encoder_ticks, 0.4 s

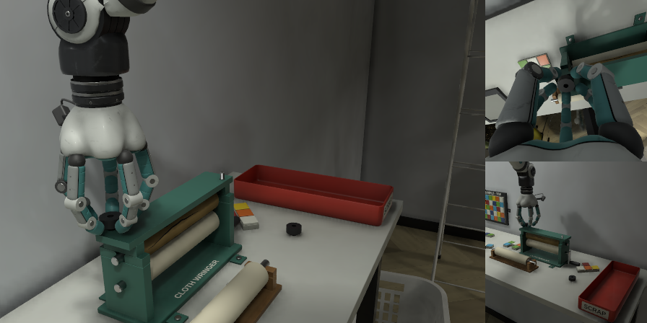R joints -10 56 69 0 55 171, 721 114 154, 0 0 -100, -95 -32 0, 36, tips 0 -26 147, 25 -8 147, 15 21 146, -15 21 147, -24 -8 146. Torso joints 793. Camera 327 531 409, 41 -85 -32, -90 -44 0
1937,2683,2836,2048,2669,3991,36,0,-26,147,25,-8,147,15,21,146,-15,21,147,-24,-8,146,793

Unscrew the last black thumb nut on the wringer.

1937,2683,2835,2047,2670,3984,26,0,-21,147,19,-6,147,13,17,146,-12,16,147,-21,-7,146,793
